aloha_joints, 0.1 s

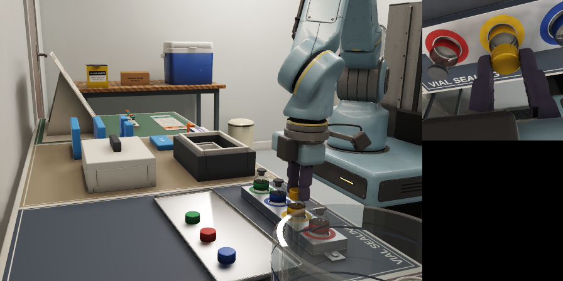R joints -42 37 -1 111 -10 38 33, 420 318 69, 0 -1 -100, -1 -100 1, 24. Torso joints 503. Camera 778 872 308, -33 -91 -23, -94 34 1
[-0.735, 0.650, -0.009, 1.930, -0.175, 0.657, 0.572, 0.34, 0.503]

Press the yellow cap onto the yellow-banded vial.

[-0.735, 0.650, -0.009, 1.930, -0.175, 0.657, 0.572, 0.48, 0.503]
